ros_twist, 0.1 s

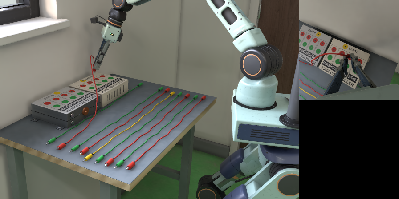R 670 -211 129, 36 14 -92, 36 -93 -1, 12. Base. Camera 200 1249 640, 15 -90 -40, -98 -18 3

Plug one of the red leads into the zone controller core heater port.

twist: {linear: {x: 0.004, y: 0.002, z: -0.006}, angular: {x: 0.00, y: 0.00, z: 0.00}}
gripper: {position: 0.000}
cmd_vel: {linear: {x: 0.000, y: 0.000}, angular: {z: 0.00}}
